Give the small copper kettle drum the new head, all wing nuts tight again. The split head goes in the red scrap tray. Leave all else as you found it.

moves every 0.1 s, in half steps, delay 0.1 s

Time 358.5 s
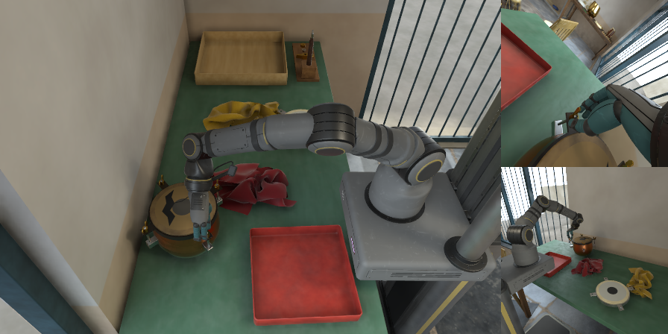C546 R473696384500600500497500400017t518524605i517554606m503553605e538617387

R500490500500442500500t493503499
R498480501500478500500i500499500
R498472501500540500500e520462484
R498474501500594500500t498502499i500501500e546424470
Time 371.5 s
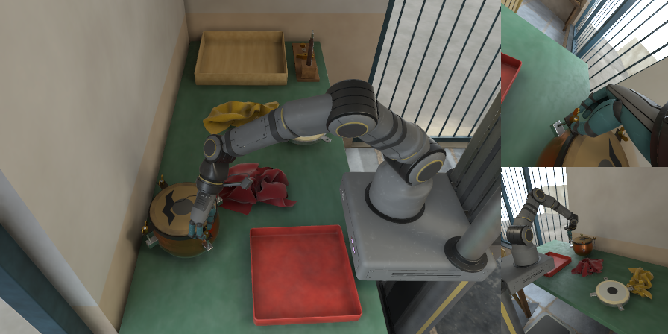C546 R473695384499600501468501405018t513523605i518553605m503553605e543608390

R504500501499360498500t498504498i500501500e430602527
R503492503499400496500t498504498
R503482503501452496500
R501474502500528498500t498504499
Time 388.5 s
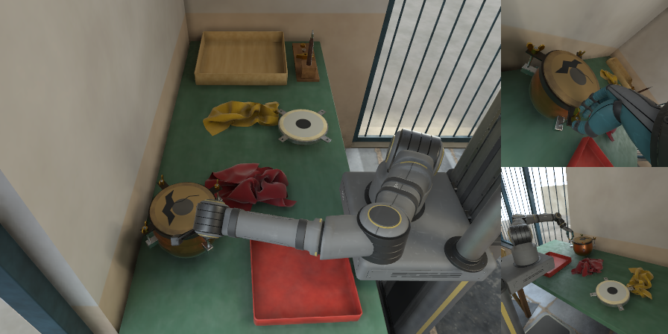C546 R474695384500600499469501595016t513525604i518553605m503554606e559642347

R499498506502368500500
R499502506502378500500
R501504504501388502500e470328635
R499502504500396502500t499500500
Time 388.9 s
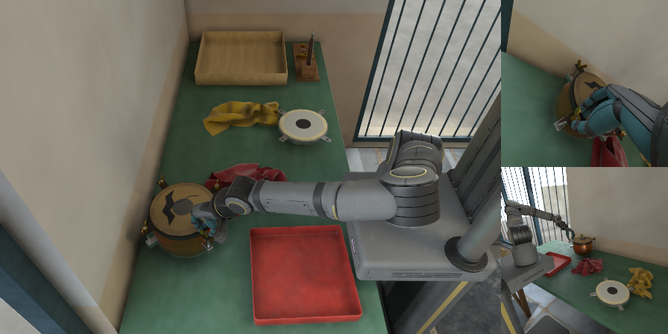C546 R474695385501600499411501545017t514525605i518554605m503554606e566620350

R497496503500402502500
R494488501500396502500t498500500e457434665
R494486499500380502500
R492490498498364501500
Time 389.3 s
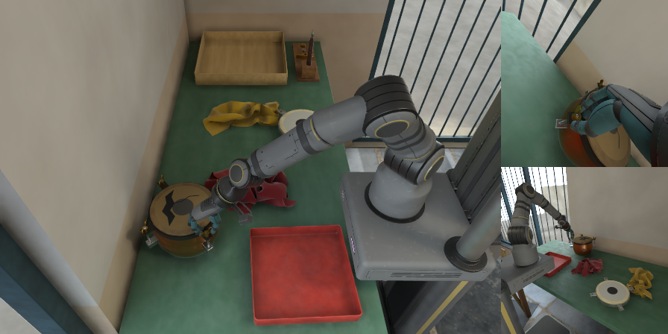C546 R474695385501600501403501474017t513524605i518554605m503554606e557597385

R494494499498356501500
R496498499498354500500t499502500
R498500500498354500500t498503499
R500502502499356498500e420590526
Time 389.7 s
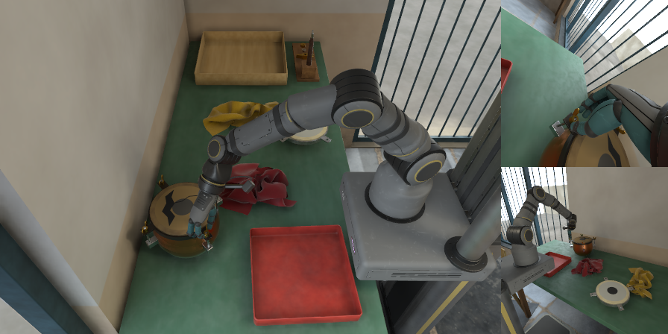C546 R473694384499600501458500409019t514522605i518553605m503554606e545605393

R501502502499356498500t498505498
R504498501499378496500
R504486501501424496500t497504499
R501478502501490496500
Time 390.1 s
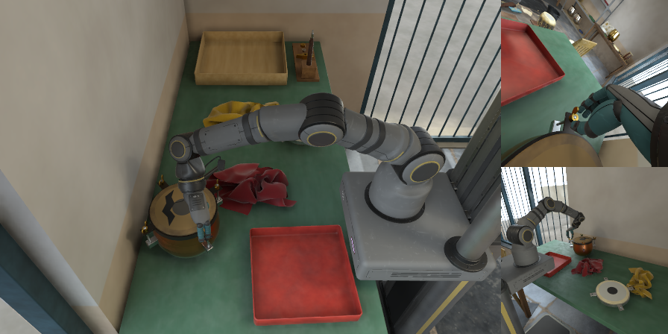C546 R473694384499600500530500405016t514525604i518553605m503554606e535620396

R501474502500560498500
R505480505499610498500e561410484
R513486507498636500500t500499500e582396474
R519494508500642500500t501498501
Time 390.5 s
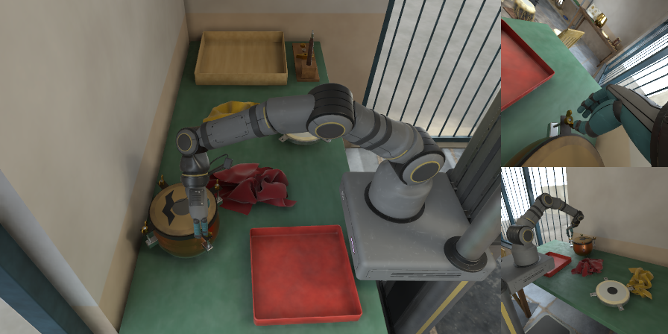C546 R473690384500600500480500402014t511527604i518553605m503554606e543608394

R520498509500644500500t502498501
R520502509500640498500
R517502508500632498500
R513502507500624498500
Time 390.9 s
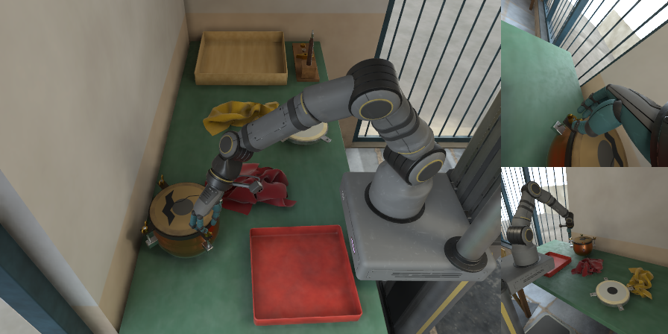C546 R476690385500600499412500452016t513525605i518553605m503554606e558595390

R509504504502612499500e546500416
R503504503502602500500e541536362
R500502500502598500500
R494496499504602501500
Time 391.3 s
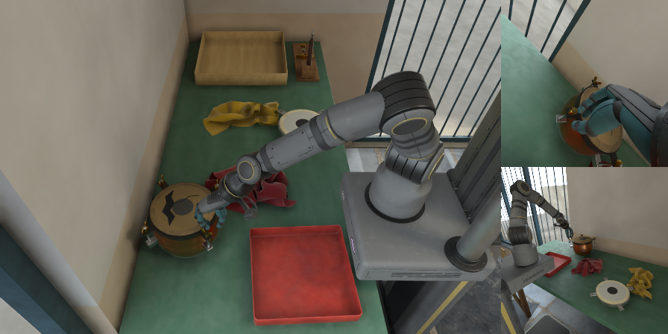C546 R478691386502600498401502516016t513525605i518553605m503554606e566599371

R493490496504608501500
R489490495506618501500
R487494495504628501500
R484500496504638499500
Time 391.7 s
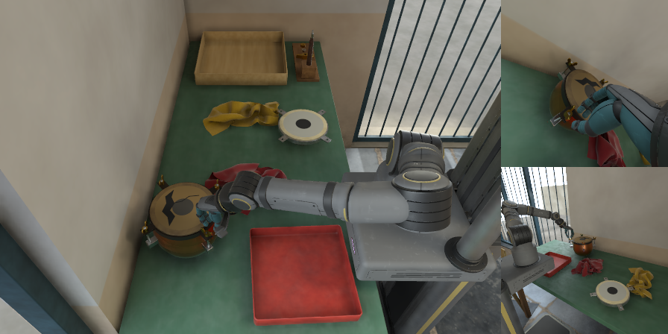C546 R477690385500600498427502569016t513525605i518553605m503554606e570621348

R484502498502644499500
R487512501502620499500
R493530503502572499500e438544535
R498534501500502500500e494524501
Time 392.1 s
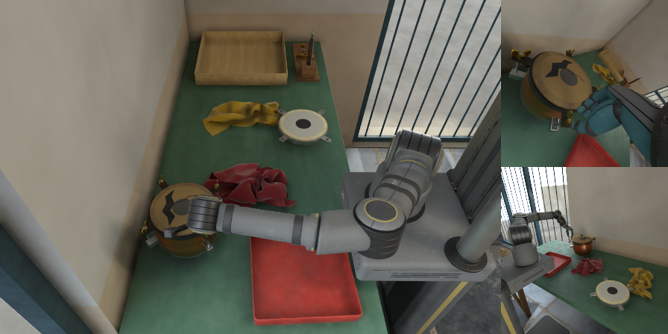C546 R474691384500600500498500600016t513525605i518553605m503554606e557640348

R500524502500436500500e549498468
R499508504500390500500e578458459
R499500504500368500500e574424472
R499500504500366500500
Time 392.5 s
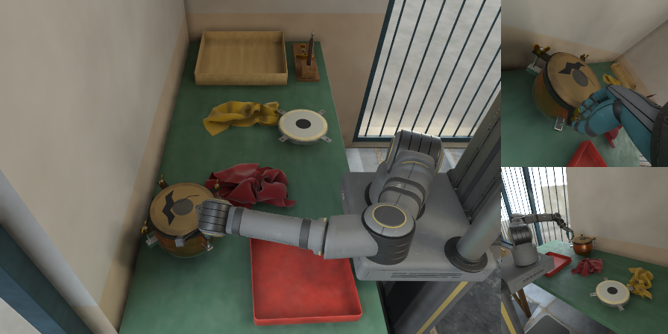C546 R474695384500600499452501588016t513525605i518554605m503554606e564637345

R499500504500370502500
R499502506500380502500
R501504504502390500500
R499500504502400500500t499500499e452362686
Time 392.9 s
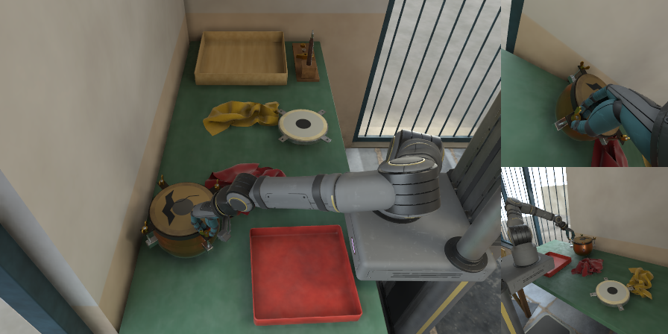C546 R474696385501600499405501532017t514525605i518554605m503554606e564609360

R498494501501402502500
R494488501500396502500t498500499i500499500e461448655
R494488501499394504500e465486605
R494492499498420501500
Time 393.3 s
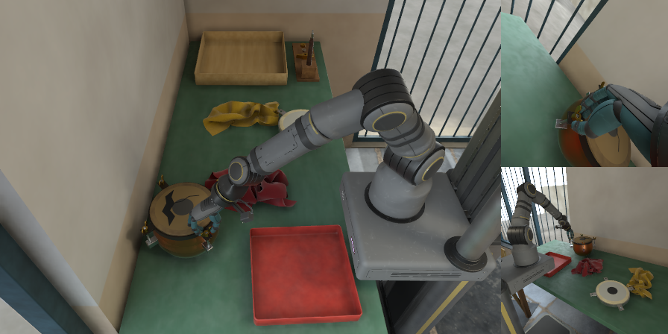C546 R474695385500600501404501471018t513524604i518554606m503554606e557597387

R496498499498460501500
R500500500498516500500t498502500
R502504500498562500500
R504506501499590498500t498503500
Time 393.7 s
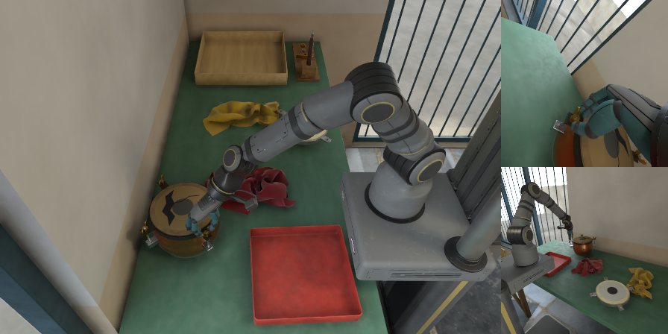C546 R473695384500600500405500468017t512524604i518553606m503554606e556597388

R502510499499596498500t500502500
R500510498500594500500t501500500
R497504495501586502500
R495496497503568503500
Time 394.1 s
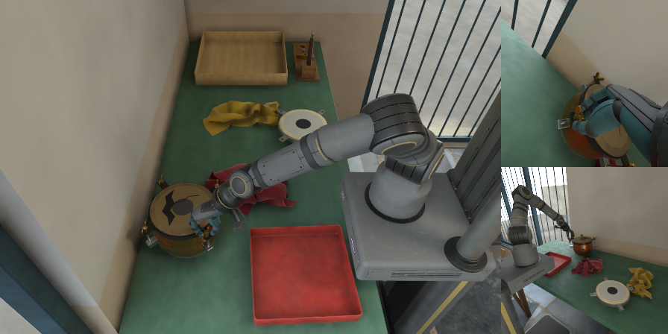C546 R474697384501600499403502524016t512526604i518553605m503554606e562606365

R495494497503548503500
hold
R500500502
hold
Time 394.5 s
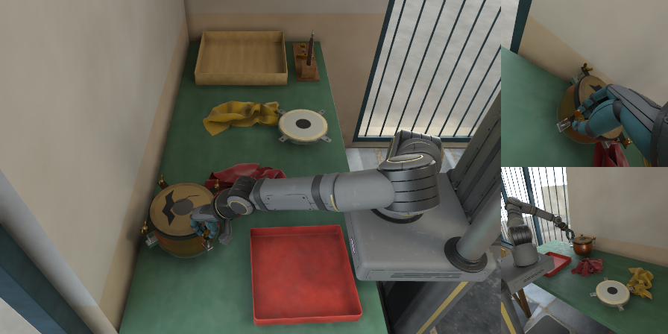C546 R473696383500600500410500544016t512525604i518553605m503554606e566616353

R500500502500500500500
R500500502
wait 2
Rt501503500i500496500m500495500
Rt501504500i500494500m500494500
Rt500504500m500494500
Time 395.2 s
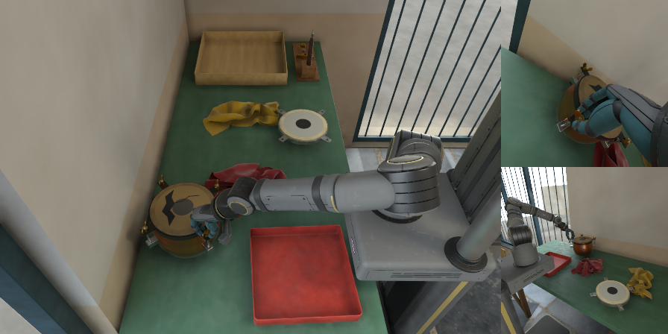C546 R473696383500600500410500544011t513527604i518551606m503551606e566616353

Rt500502500i500494499m500494499
Ri500498499m500499499
Rt501505498i500496498m500498498
Rt501510497i500494498m500497498
Rt501511496
R500500502500490500500i499494498
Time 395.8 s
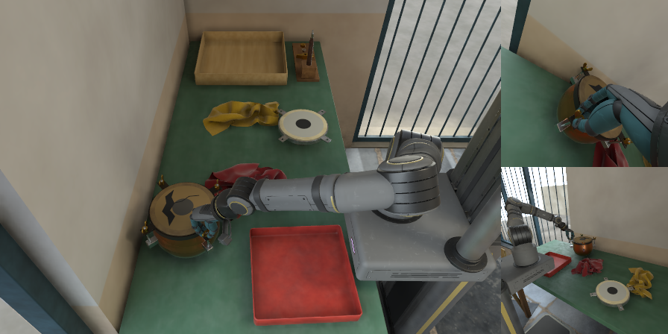C546 R473697383500600500410500544006t513529604i518547605m503549605e566616353

R499502504500462500500t500507498i499496499e480442559
R499504504499434498500t500505499
R501504502498418500500t500506499
R500498500500414500500t499508498i500494498
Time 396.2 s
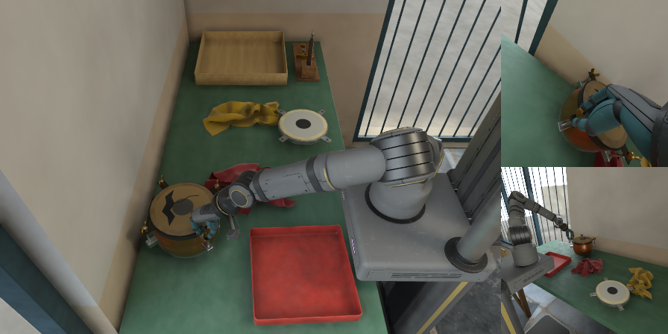C546 R473698383501600500401501514006t515529604i518547605m503547605e560603370

R500494500500412502500t497509497
R500492500500410502500t497509497i499493497e472482602
R500492500498416501500
R500492500498428501500i499495498m501496499
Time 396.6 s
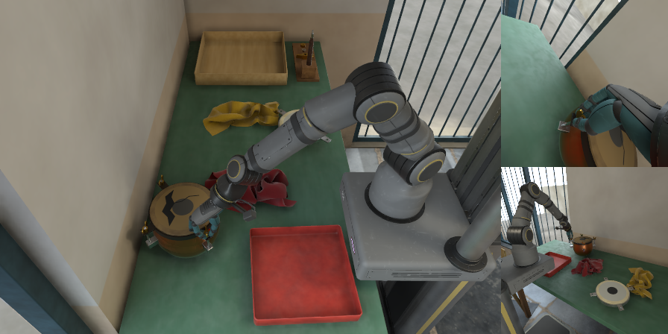C546 R474697383500600501405501468005t514529604i518546605m503548605e556597389

R500494502498444500500
R500490502498456500500
R500486502500472500500
R500480502500484500500
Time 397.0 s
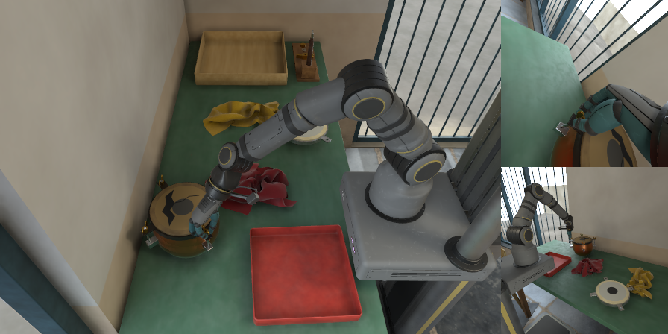C546 R474695383500600500422500437005t513529604i517545605m504548606e552598394

R500470502
R500464502
R500470500
hold
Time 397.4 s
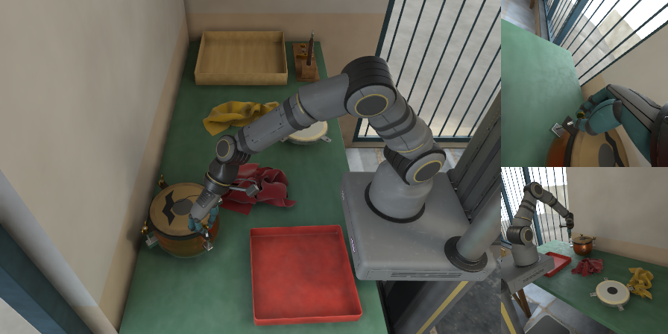C546 R474690383500600500424500435005t513529604i517545605m504549606e554597394

hold
R500500502
hold
Ri500498499m500495497
hold
R500496500500502500500
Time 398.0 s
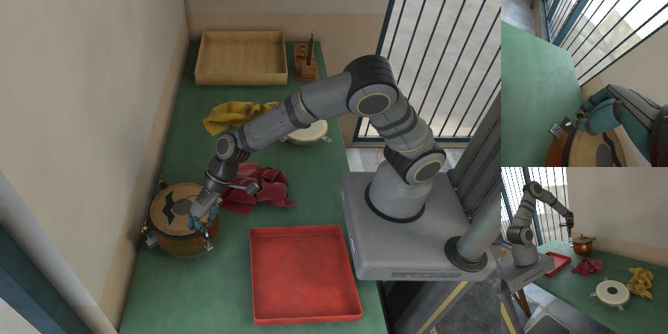C546 R474689383500600500424500435005t513529604i517545605m504549606e555597394

R502480492500512500500
R505464479500526500500t499506498i500499500
R516468440500544500500
R525486403500558500500
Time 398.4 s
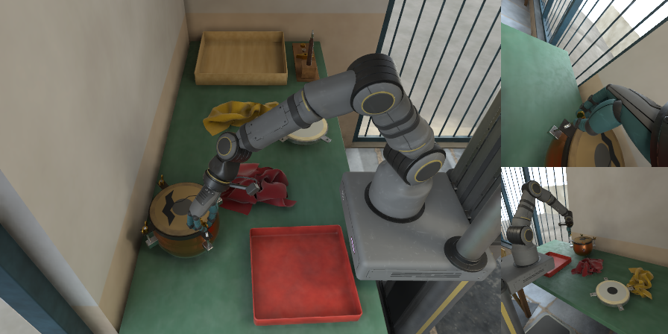C546 R474686381500600500418500442005t513529604i518546605m504549605e559594392

R532518382500570500500
R528548391500576500500t500508497i500498499
R517586426500576502500t500509497i500497499
R507616463500574502500
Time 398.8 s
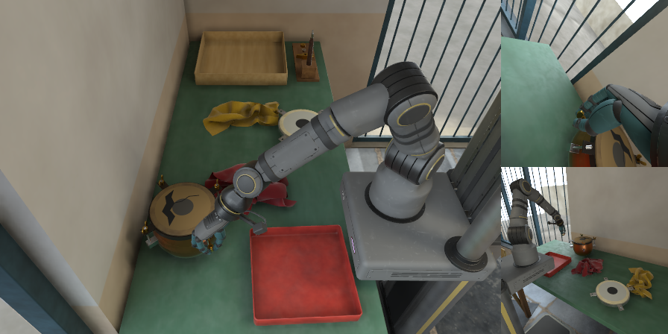C546 R479688364501600500403501475005t513529604i518546605m504549605e566594379

R500638492501572502500
R498644501501570502500
R500632502501560502500m500494497
R500614502500548502500
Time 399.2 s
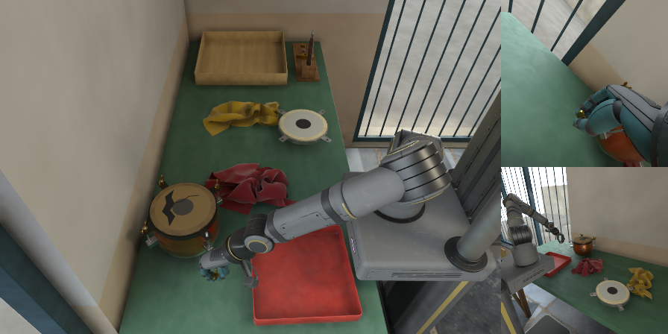C546 R480710359501600500402501519005t513530604i518545605m504549605e568615352

R501590504500530500500
R501570504500516500500
R501550502
R500538502t499506498i500499499m500495498
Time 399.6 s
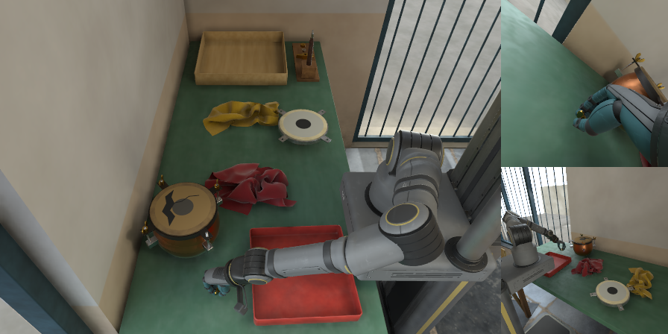C546 R480729359500600500409500541005t513530604i518545605m503549605e569639342

R500524502
hold
Ri500499500
hold
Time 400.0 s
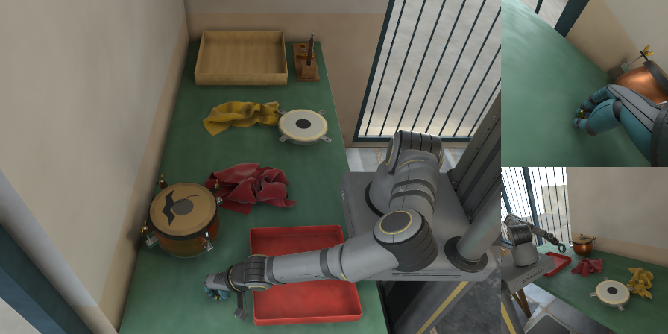C546 R480733359500600500409500541005t513530604i518546604m503549605e569641342

hold
Rt500503499m501498499
Rt500499500i500500499m500499500
Ri500501500m500501500
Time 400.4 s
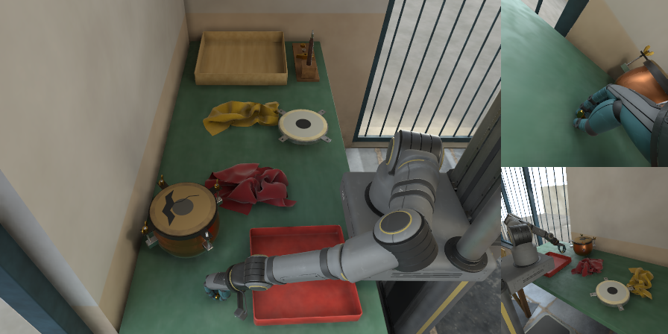C546 R480733359500600500409500541005t513530604i518546605m503549605e568641342

Rt500499500i500502500m500502500
Rt500498500i500503500m500503500
Rt500497500i500504500m500503500
Rt500495500i500507500m500505500
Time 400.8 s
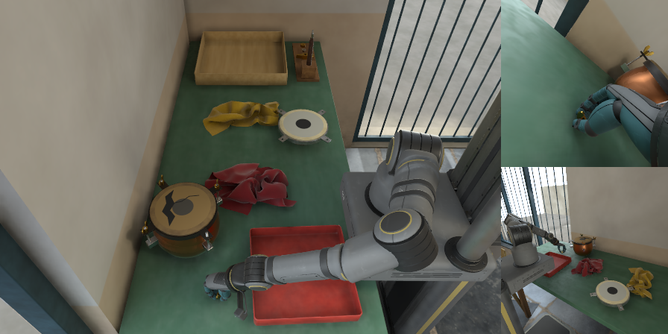C546 R480733359500600500409500541010t513527604i518548605m503551605e568641342

Rt500497501
hold
Ri500502501
R500498502t500499500
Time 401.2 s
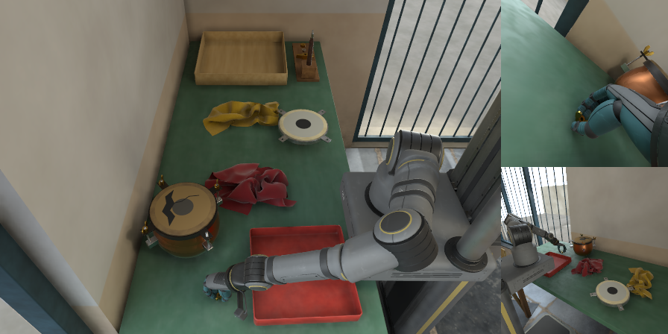C546 R480733359500600500409500541019t513524605i518555605m503556606e568641342

hold
R500492502
R500482502
R500468502
R500456502
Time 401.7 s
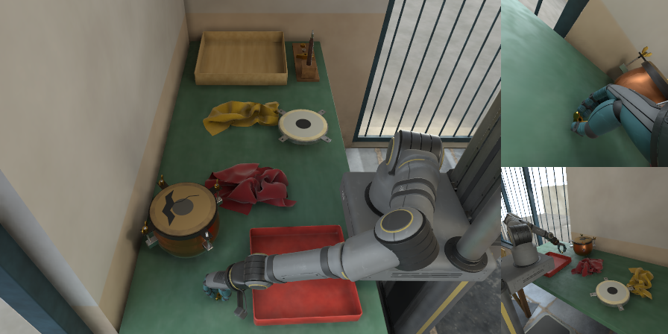C546 R480730359500600500409500541020t513523605i518555606m503556606e569639342

R501440502500496500500
R505424505500488500500
R506402510500478500500
R509378512500472500500e516380545
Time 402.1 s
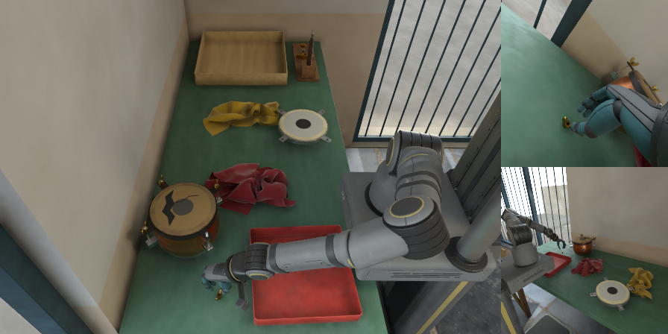C546 R480720359499600500407499537020t513523605i518555606m503556606e571632343

R510360517500466500500e525372561
R512352519500464498500
R507366541500460498500
R499394576500458498500
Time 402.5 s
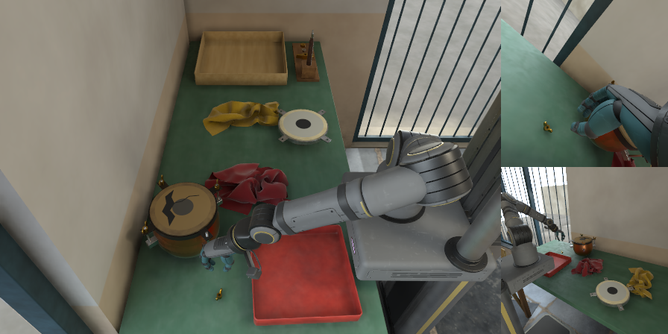C546 R483693363500600500401500514020t513523605i518555606m503556606e575605357

R490430611500458498500
R483464632499460498500e457434656
R481484641500462500500e455464637
R480494647500462500500e458486609
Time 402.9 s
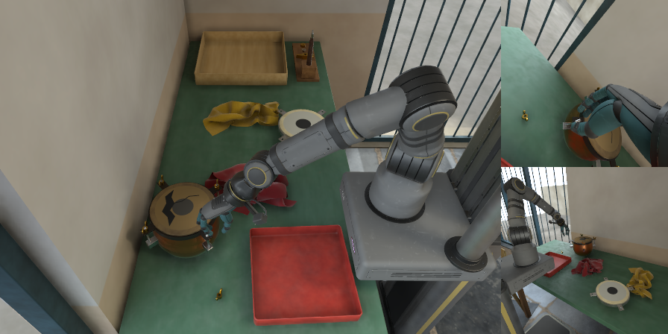C546 R481684384501600500401501490020t513523605i518555606m503556606e569591384

R483496652500462502500e455500584
R486498653500462500500
R490502646500464500500
R493506632500468500500
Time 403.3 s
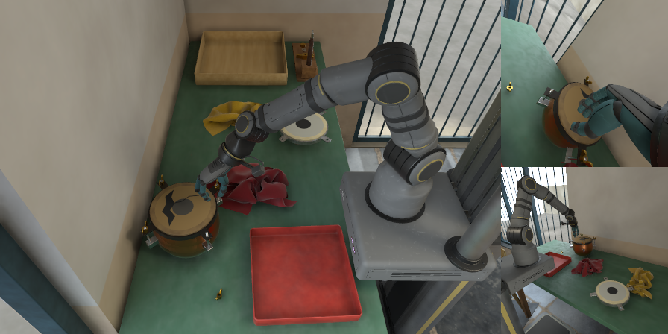C546 R478684407500600500405500470020t513523605i518555606m503556606e563591395

R496514604500472500500
R496526567500480500500
R498530533500486500500
R499522512
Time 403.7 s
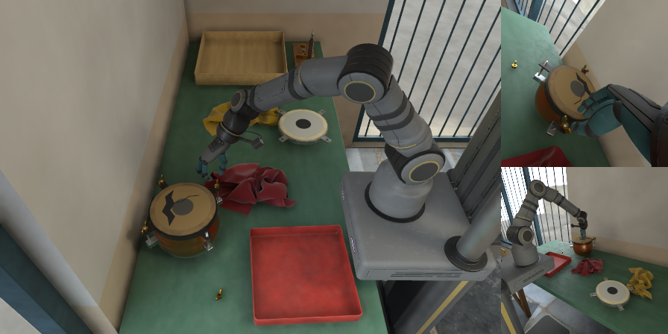C546 R477688424500600500411500454020t513523605i518555606m503556606e553597403

hold
hold
R500500500
hold
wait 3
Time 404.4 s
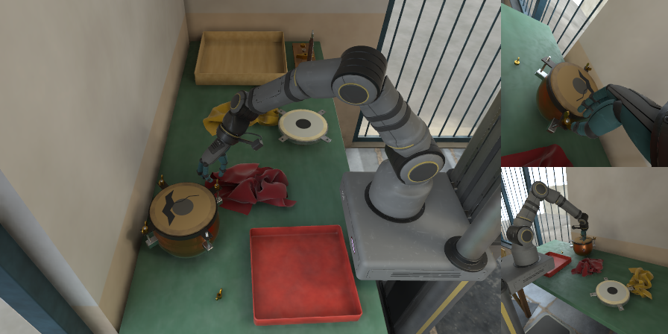C546 R477689424500600500412500453020t513523605i518555606m503556606e552598404

Re495504486
Re489510475
Re485514466
hold
hold
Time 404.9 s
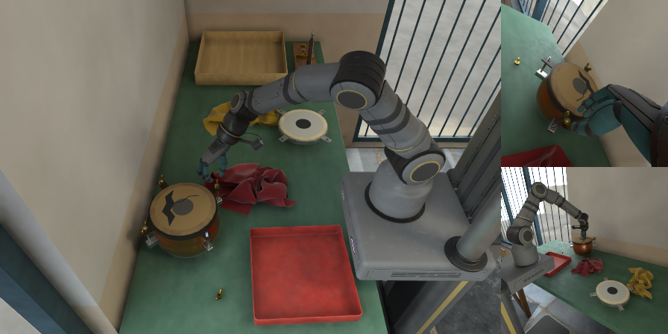C546 R477689424500600500412500453020t513523605i518555606m503556606e550599399

Re498504491
hold
hold
hold
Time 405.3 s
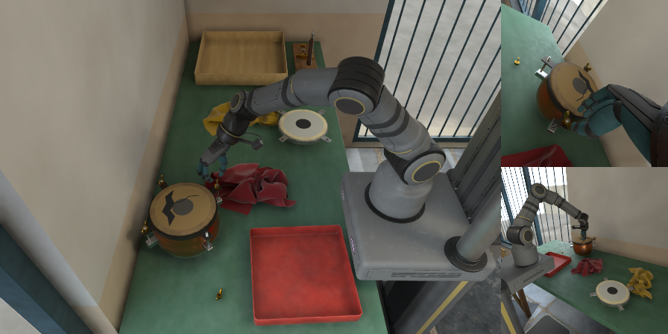C546 R477689424500600500412500453020t513523605i518555606m503556606e550600398

hold
R502514499500502500500t500502500i500498500m501499500
R502528499502504500500t501514496i499491497m501495498
R502538499t500503500i500498500m500497500
R500534500500498500500t501513496i500492497m500495498
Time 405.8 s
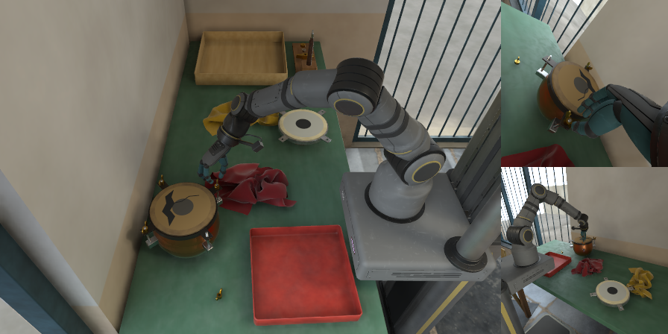C546 R477692424500600500411500454010t513529603i517550604m504553605e549601398

R500524500500470500500t503522490i499485494m500492497
R498510500500440500500t500496501i500503501m500501501
R498504500500420500500t498491503m500503502
R497504497500412500500t496488503i502509503
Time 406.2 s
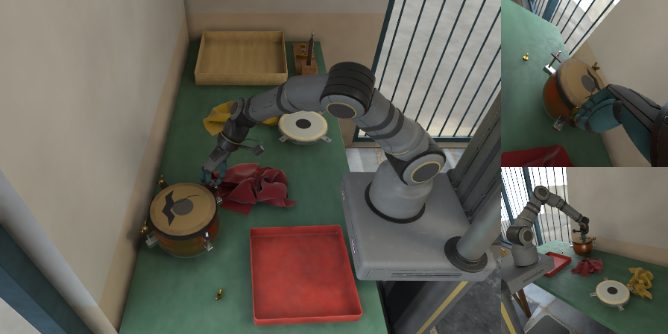C546 R478695424500600501419500442000t516535602i516546603m504548603e546604400

R500504498500410500500t494488503i501507502e458554531
R500504502500410500500t493489502i501504501
R501504504500410498500t492491501i501501500
R500500502500410500500i501499500
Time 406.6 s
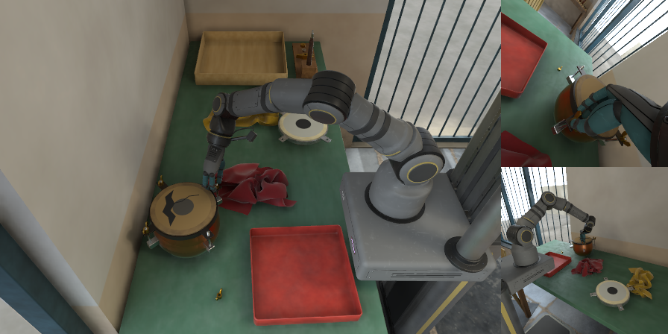C546 R477696423500600501466500406019t515523606i518557606m504553605e538615407

R500500500500410500500t494498499i500497499
R498498500498416500500t494501499i499497499
R499490498499440498500t494503499i499497499
R497480497500478500500t495506499
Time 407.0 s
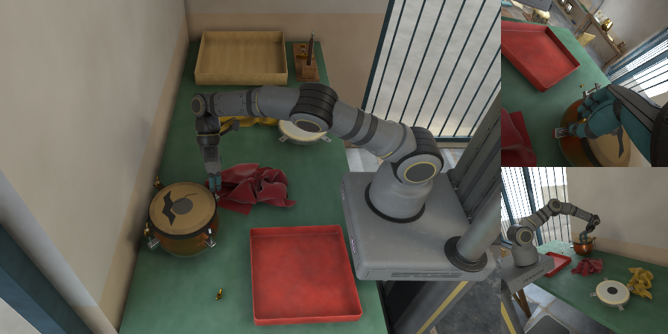C546 R478696423499600501513501401023t513518605i518554606m504553605e534622411

R498474500500540500500t495506499e514462483
R498472501500594500500t498506499e534424469
R503482503500630500500t502504500e551404457
R507490504500640500500t504502500e563402451
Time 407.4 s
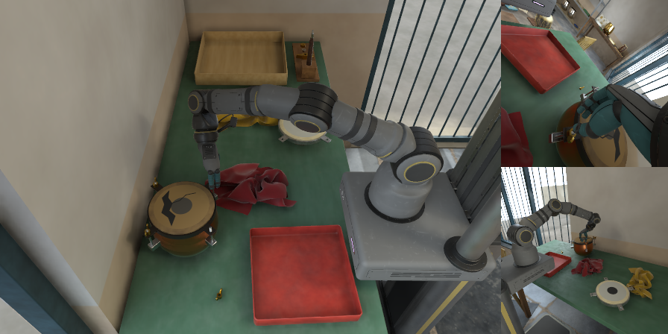C546 R477692423500600500490500400016t508525604i518553605m504553605e538614407

R512496503500642500500t504501500e570408447
R512498503500644500500e575418446
R512500503500644500500e575432444
R510500502500640500500e571448445
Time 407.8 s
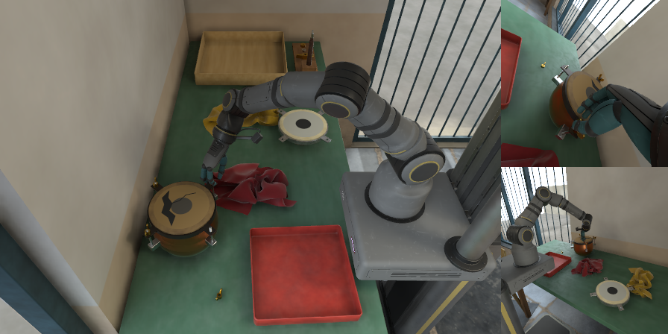C546 R478691423500600500424500435014t512526604i518553605m504553605e547602400

R508500502500628500500e558466448
R506500501502612500500e539484441
R504502501502602499500e517514411
R500502500502596499500
